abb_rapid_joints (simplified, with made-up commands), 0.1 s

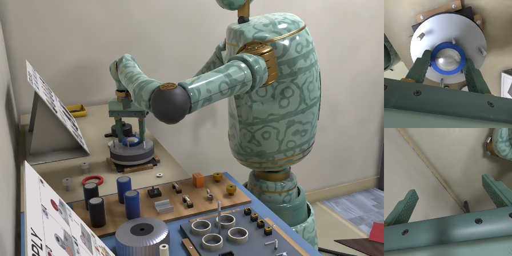R joints 57 22 123 126 83 131 -22, 34 -523 752, -2 -1 -100, 0 100 -1, 110. L joints 91 46 -77 114 126 -120 10, 469 197 898, 0 0 -100, 99 -13 0, 56. Torso joints 236. Base. Camera 267 1376 1328, 1 -95 -32, -100 0 -3
T_ROB_R: MoveAbsJ [57.4,21.7,122.8,126.2,83.1,130.7,-22.3], v10, fine, tool0;
T_ROB_R: g_MoveTo 110.0;
T_ROB_L: MoveAbsJ [90.8,46.3,-77.1,114.3,125.8,-120.5,10.1], v10, fine, tool0;
T_ROB_L: g_MoveTo 56.0;
Set_torso [236.4];
Set_base [0.0,0.0,0.0];

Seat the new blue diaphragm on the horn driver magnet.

T_ROB_L: MoveAbsJ [89.7,46.4,-77.0,114.4,124.5,-119.8,9.7], v50, fine, tool0;
T_ROB_L: g_MoveTo 54.2;
Set_base [-0.2,0.1,0.0];
